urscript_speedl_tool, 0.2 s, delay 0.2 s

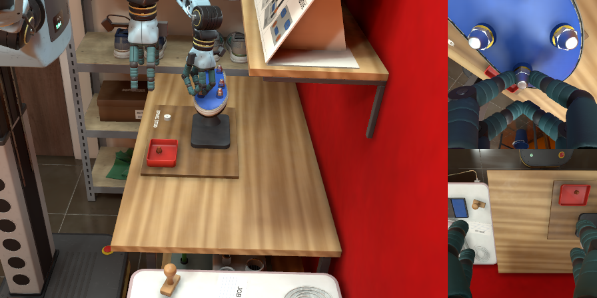R -159 522 1061, 0 100 0, -2 0 100, 112, tips 19 -66 131, 19 66 131, -19 66 131, -19 -66 131. L -48 705 1322, -10 99 -9, 69 1 -72, 11, tips 19 13 130, 19 -14 131, -19 -4 127, -19 6 128. Base. Camera 940, 3 57 82, 100 -5 0

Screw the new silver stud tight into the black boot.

speedl(in_tool([0.000, 0.000, 0.000, 0.00, 0.00, 0.00]), a=5) # right
rq_move(0) # right
set_thumb([0.000, 0.000, 0.000]) # right
set_index([0.000, 0.000, 0.000]) # right
set_middle([0.000, 0.000, 0.000]) # right
set_ring([0.000, 0.000, 0.000]) # right
speedl(in_tool([0.008, -0.041, -0.001, 0.30, 0.01, 2.17]), a=5) # left
rq_move(255) # left
set_thumb([0.000, 0.000, 0.000]) # left
set_index([0.000, 0.000, 0.000]) # left
set_middle([0.000, 0.000, 0.000]) # left
set_ring([0.000, 0.000, 0.000]) # left
set_base([0.000, 0.000, 0.00])
